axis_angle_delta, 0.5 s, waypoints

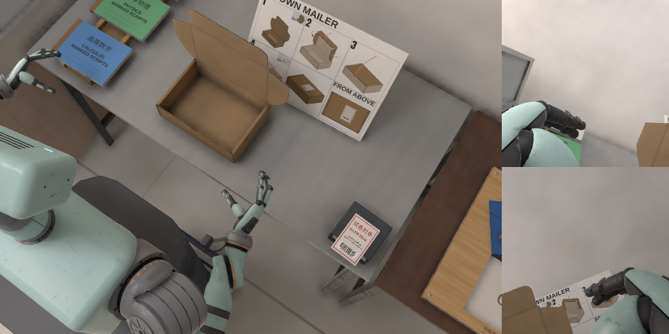R 319 -158 245, 63 75 -19, 76 -55 35, 81, tips 13 -10 103, 18 89 104, 3 90 105. L 304 434 205, 54 -79 -28, -84 -49 -22, 81, tips 13 10 103, 18 -89 104, 3 -89 105. Base. Camera 52 -369 1318, 27 19 -94, 56 -83 -1

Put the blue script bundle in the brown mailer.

right position: -0.1 -0.4 0.0; rotation: 1.00 0.06 0.05 0.2
left position: -0.1 -0.4 0.2; rotation: 0.99 -0.05 0.12 0.2
base: 0.3 2.1 -0.4
